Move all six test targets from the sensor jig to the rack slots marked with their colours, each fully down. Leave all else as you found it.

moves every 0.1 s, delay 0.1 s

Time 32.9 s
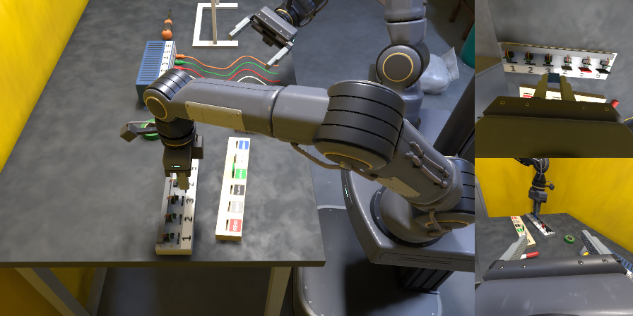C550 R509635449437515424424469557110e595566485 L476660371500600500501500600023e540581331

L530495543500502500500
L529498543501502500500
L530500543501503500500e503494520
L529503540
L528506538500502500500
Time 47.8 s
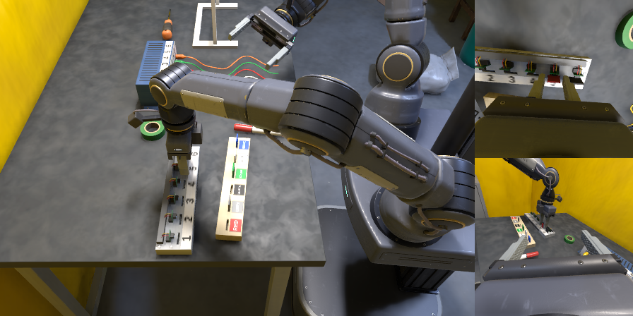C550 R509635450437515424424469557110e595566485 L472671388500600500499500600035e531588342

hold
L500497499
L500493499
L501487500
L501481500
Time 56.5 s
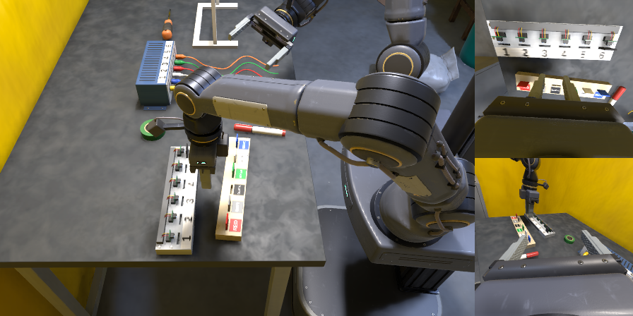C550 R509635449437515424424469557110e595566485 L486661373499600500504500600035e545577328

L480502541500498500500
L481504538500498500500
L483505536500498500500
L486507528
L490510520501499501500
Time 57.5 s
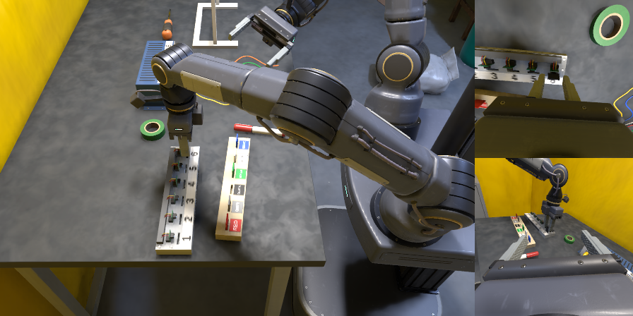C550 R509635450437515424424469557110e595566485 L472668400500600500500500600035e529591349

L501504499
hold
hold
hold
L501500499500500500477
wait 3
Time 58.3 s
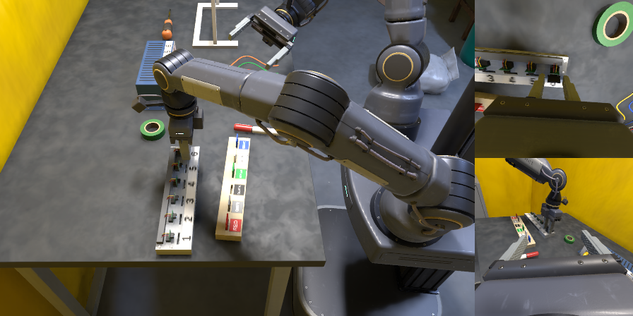C550 R509635450437515424424469557110e595566485 L472671400500600500500500600035e528591349

hold
hold
L500497500
L500493500
L501488499
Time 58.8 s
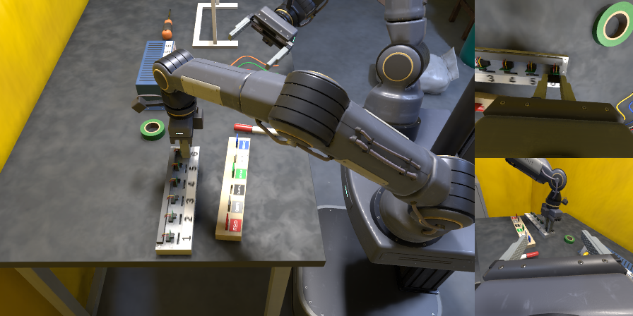C550 R509635450437515424424469557110e595566485 L472671400500600500500500600023e528591349

L501482499
L503478497
L508478492
L516481484500502500500
L525485474500503500500
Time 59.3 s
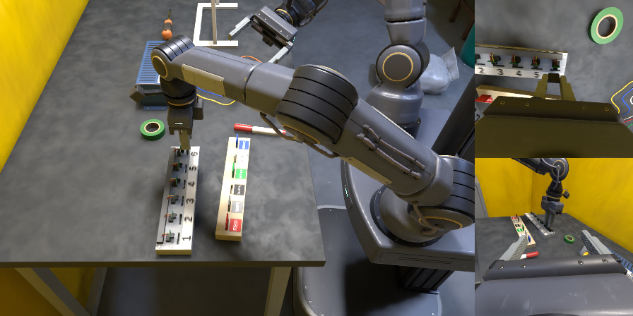C550 R509635450437515424424469557110e595566485 L474662399500600500500500600023e531588347

L531490468500503499500
L534495464500503499500
L534500464500503500500e530479473
L532504467500503500500
L528507473500503499500
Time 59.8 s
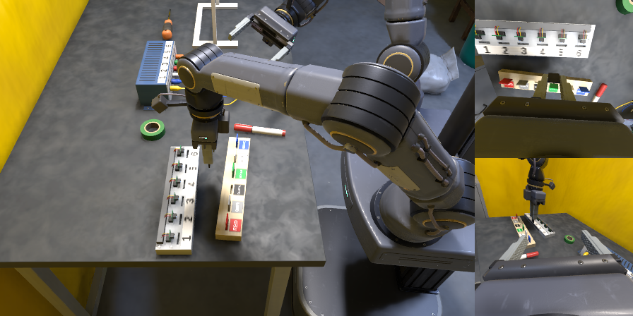C550 R509635450437515424424469557110e595566485 L487658384500600500505500600023e545576332

L520511480
L512513487500501500500
L506513494
L502511498
L501507500
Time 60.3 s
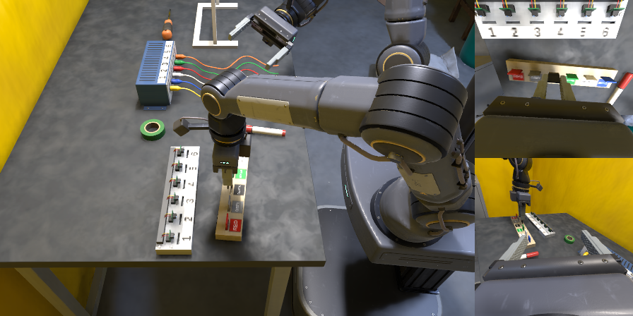C550 R509635449437515424424469557110e595566485 L498663374500600500508500600023e552573326

L501503500
hold
hold
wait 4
L502500499
L504501499500501500500
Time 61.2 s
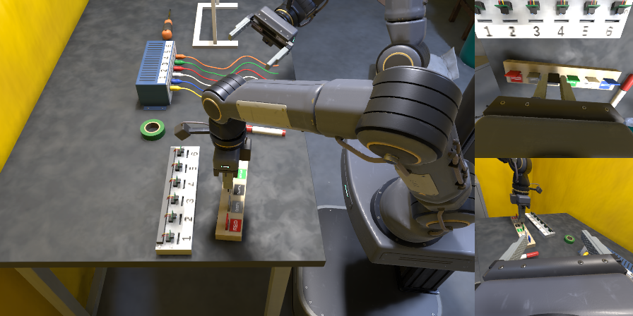C550 R509635449437515424424469557110e595566485 L498666374500600500508500600023e551573326

L505502499
L504502500
L502502500
L501502500
L501502499
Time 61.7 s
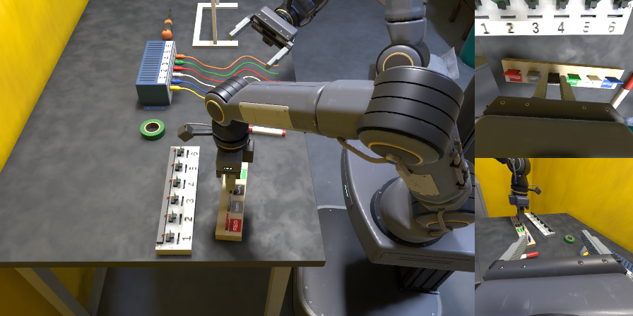C550 R509635449437515424424469557110e595566485 L499667373500600500509500600023e551573326

L501502499
L501502500
L500503500
L500504500
L501504499
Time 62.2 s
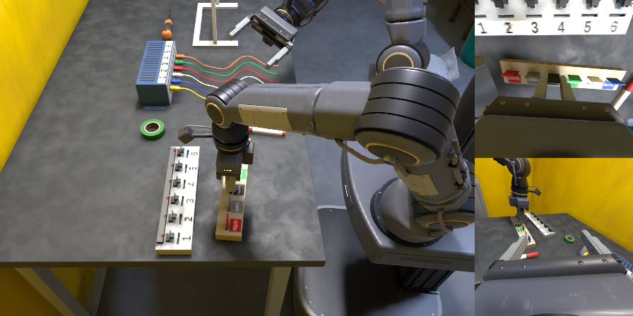C550 R509635449437515424424469557110e595566485 L499669374500600500509500600023e550574326

L501505499
L501505500
L500504500
L501502500
hold
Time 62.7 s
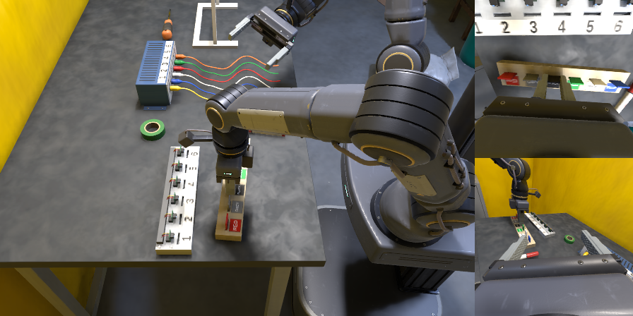C550 R509635449437515424424469557110e595566485 L499672374500600500509500600023e549574326

hold
hold
L501500499500500500512
hold
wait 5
L501497500
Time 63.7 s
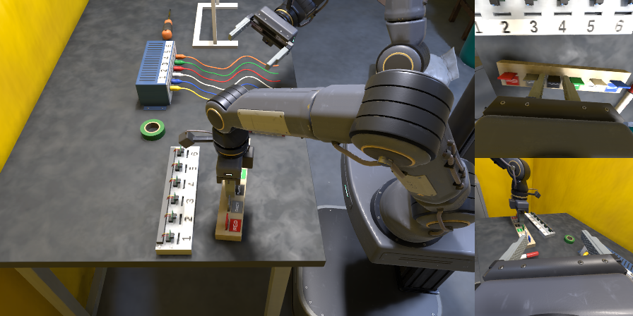C550 R509635449437515424424469557110e595566485 L499672373500600500509500600035e549574326

L501493500
L500488500
L500484500
L502479500
L504475500
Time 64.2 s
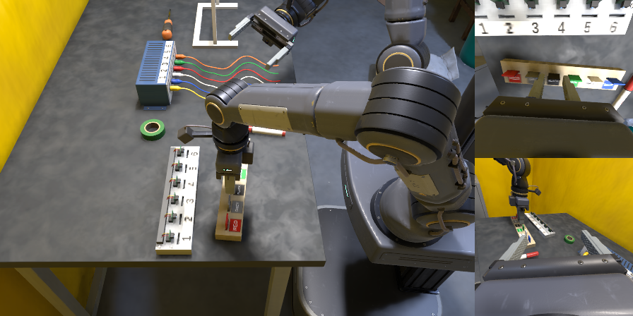C550 R509635449437515424424469557110e595566485 L499668373500600500509500600035e551573326

L510471499
L517465497
L522464497
L523469497
L519479498
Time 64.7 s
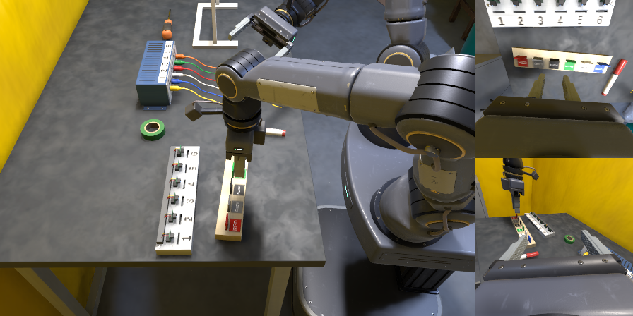C550 R509635449437515424424469557110e595566485 L505652373499600500509500600035e562568324

L515485499
L509491499
hold
hold
hold
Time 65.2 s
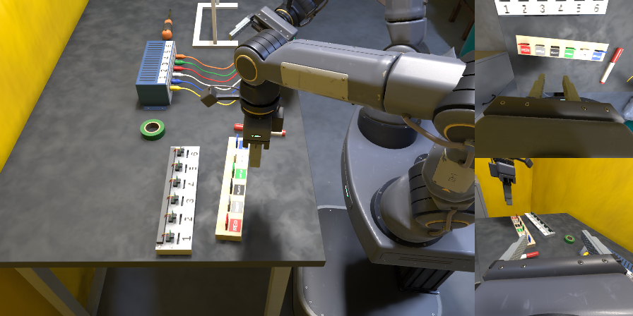C550 R509635449437515424424469557110e595566485 L512644372499600500509500600035e569565323

hold
hold
hold
hold
hold
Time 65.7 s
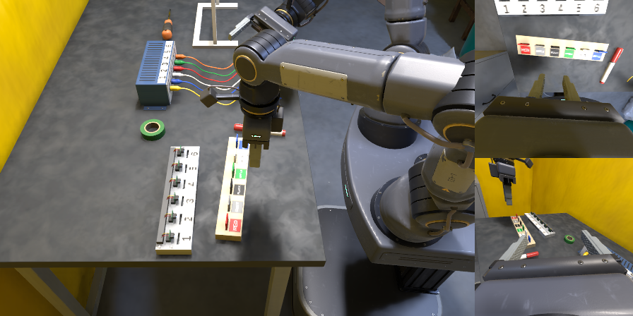C550 R509635449437515424424469557110e595566485 L512645372500600500509500600035e569565323

hold
hold
hold
hold
hold
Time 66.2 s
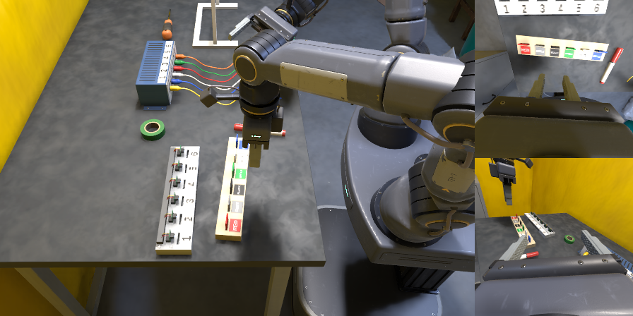C550 R509635449437515424424469557110e595566485 L512645372500600500509500600035e569565323

done
